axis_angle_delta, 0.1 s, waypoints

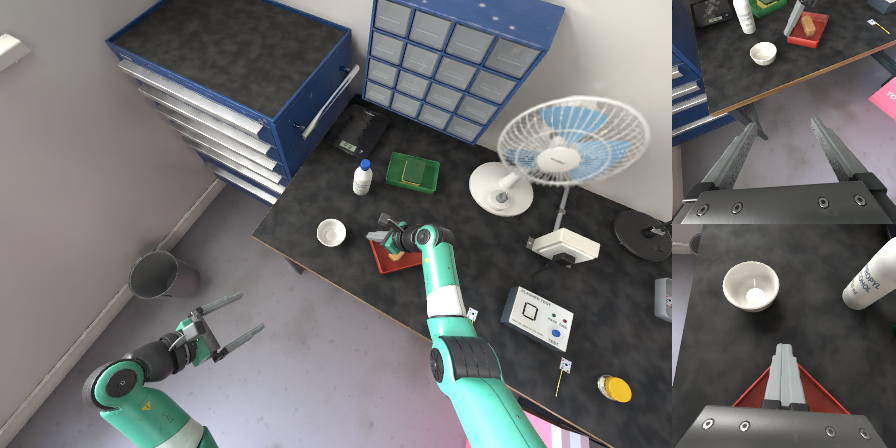R 496 -108 793, 32 43 -84, 81 -59 0, 0. L 273 206 898, 43 -51 -74, -76 -65 0, 80. Base. Head 0 69. Camera 256 0 1511, 36 0 -93, 0 -100 0

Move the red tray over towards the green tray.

right position: -0.1 -0.1 0.7; rotation: -0.54 0.81 -0.24 0.9
left position: 0.0 0.0 0.0
base: 0.0 0.0 0.0
head: -0.3 0.0
